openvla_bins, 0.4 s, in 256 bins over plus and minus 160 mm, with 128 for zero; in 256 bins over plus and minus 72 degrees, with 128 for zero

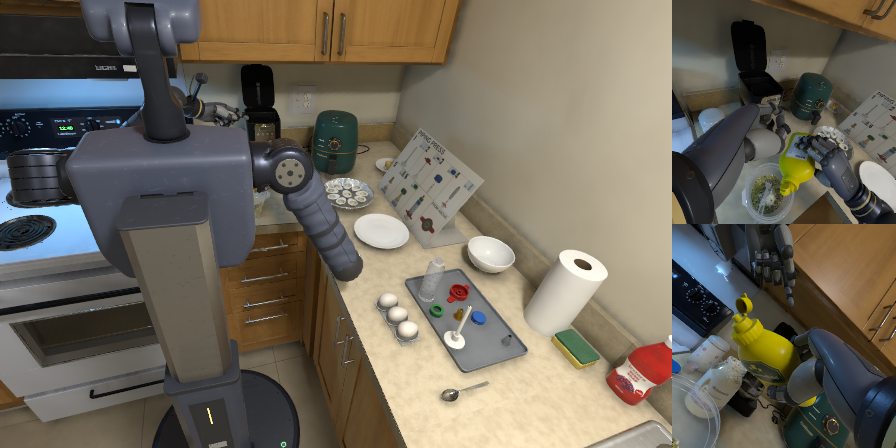R -237 -235 1269, -35 -10 93, -24 -95 -19, 45, tips 17 13 125, 21 73 126, 4 73 126, -12 72 121, -27 68 109. L -315 -316 1174, 71 56 43, 0 61 -79, 0, tips 33 -78 95, 29 -110 121, 5 -40 64, -10 -37 59, -22 -38 55. Base. Camera 1719, 9 -79 -61

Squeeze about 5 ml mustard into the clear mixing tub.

126 129 126 184 165 102 79 126 128 128 128 128 128 128 128 128 128 128 129 128 128 128 128 128 128 128 128 128 0 128 128 128 128 128 128 128 128 128 128 128 128 128 128 128 128 128 128
